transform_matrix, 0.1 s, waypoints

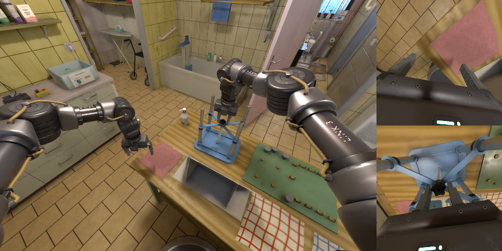R 677 -219 208, 0 -1 -100, -48 -88 1, 39. L 563 227 107, 0 0 -100, 0 -100 0, 110. Base. Camera 132 -4 728, 71 -3 -71, -5 -100 0
right matrix: 0.878 -0.479 0.004 0.677 -0.479 -0.878 -0.011 -0.219 0.009 0.007 -1.000 0.208; gripper: 0.039
left matrix: 1.000 0.000 -0.001 0.563 0.000 -1.000 0.000 0.227 -0.001 0.000 -1.000 0.107; gripper: 0.110
base: 0.000 0.000 0.000

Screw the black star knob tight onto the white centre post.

right matrix: 0.999 -0.031 0.008 0.677 -0.031 -0.999 -0.008 -0.219 0.009 0.007 -1.000 0.207
left matrix: 1.000 0.000 -0.001 0.563 0.000 -1.000 0.000 0.227 -0.001 0.000 -1.000 0.108
base: 0.001 0.000 0.000
